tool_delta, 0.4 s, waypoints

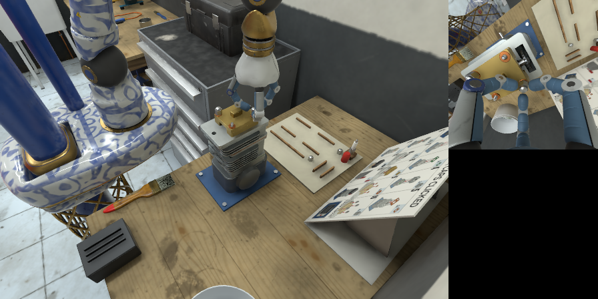R 54 363 454, -1 100 1, 90 1 -44, 21, tips 0 -18 133, 16 9 133, -16 9 132. Base. Camera 622, -3 73 68, 100 4 0

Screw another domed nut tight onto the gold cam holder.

R501500500499499395500t500500500i500500500m500500500
